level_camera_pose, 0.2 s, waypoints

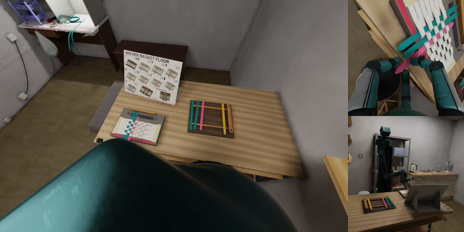R -286 724 234, 12 86 50, 94 -26 23, 27, tips 0 -23 153, 18 10 152, -20 11 153. Base. Head 44 58. Camera 766, 0 85 53, 100 0 0
R429681308512586550594474523027t500500500i500500500m500500500 B500500500 E500500

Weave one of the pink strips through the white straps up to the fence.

R426681296511586550594474523025t500502499i499500500m502499500
